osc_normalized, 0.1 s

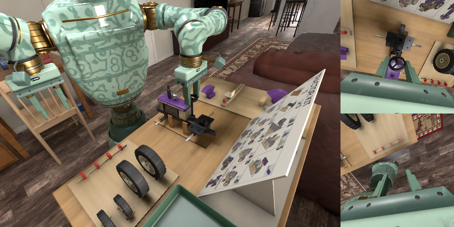R 386 -241 232, 1 1 -100, 17 -99 0, 47. L 515 158 176, 0 0 -100, 33 -94 0, 41. Base. Camera 917 -126 498, -71 34 -61, 50 86 -9

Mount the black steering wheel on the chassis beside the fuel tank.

[0.000, 0.000, 0.000, 0.000, 0.000, 0.000, 0.14, -0.001, -0.002, -0.012, 0.005, 0.009, 0.007, 0.44, 0.000, 0.000, 0.000]
